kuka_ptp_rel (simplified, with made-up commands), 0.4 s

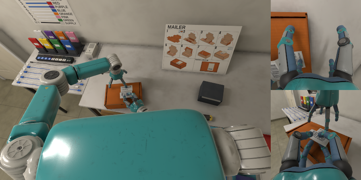R joints 7 13 -60 99 127 28 22, 382 55 868, 79 59 -18, 32 -64 -69, 25, tips 0 -19 123, 17 0 123, 0 19 122, -18 0 123. L joints 72 24 -84 71 68 -74 -73, 523 114 855, 15 12 -98, 73 66 19, 126, tips 0 73 123, 73 0 123, 0 -74 123, -73 0 123. Torso joints 519. Base. Camera -10 -69 1653, 48 8 -87, -6 -99 -13

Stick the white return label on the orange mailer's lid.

R: GRIP(30.2)
R: SET_thumb({thumb_x 0.0, thumb_y 1.1, thumb_z 0.6})
R: SET_middle({middle_x 0.0, middle_y 1.2, middle_z 0.0})
L: PTP_REL {A1 -0.09, A2 0.03, A3 -0.02, A4 -0.13, A5 -0.04, A6 0.12, A7 -0.13}
L: GRIP(118.3)
L: SET_middle({middle_x 0.0, middle_y 1.1, middle_z 0.1})
